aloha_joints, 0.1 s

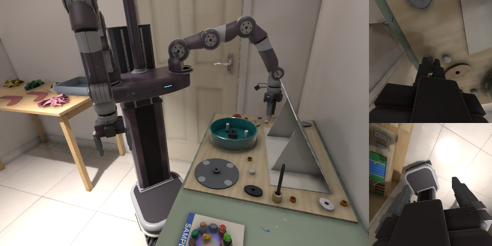R joints 10 22 33 115 0 10 0, 347 -236 935, 0 0 -100, -17 -98 0, 94. L joints 56 75 -13 87 0 30 -42, 327 589 856, 0 1 -100, 24 -97 0, 14. Torso joints 788. Base. Camera 1044 -270 1367, -80 37 -47, 45 89 -6
[0.983, 1.304, -0.220, 1.525, -0.003, 0.525, -0.739, 0.15, 0.169, 0.390, 0.571, 2.014, -0.001, 0.167, 0.007, 1.00, 0.788, 0.000, 0.000, 0.000]

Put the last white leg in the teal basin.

[0.942, 1.194, -0.201, 1.652, -0.004, 0.494, -0.697, 0.00, 0.170, 0.391, 0.571, 2.013, 0.001, 0.167, 0.004, 1.00, 0.788, 0.000, 0.000, 0.000]
